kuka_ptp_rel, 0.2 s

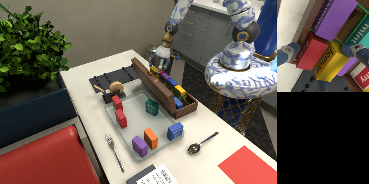R joints 67 29 20 130 10 9 -58, 356 -278 93, 29 -5 -96, 95 -6 29, 73, tips 0 -50 146, 36 20 146, -37 20 146. Torso joints 578. Base. Camera 884 426 674, -36 -66 -66, -86 51 -4

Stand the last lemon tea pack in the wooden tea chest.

GRIP(57.9)
SET_index({index_x 7.7, index_y 1.9, index_z 0.8})
SET_middle({middle_x -7.8, middle_y 2.0, middle_z 0.8})
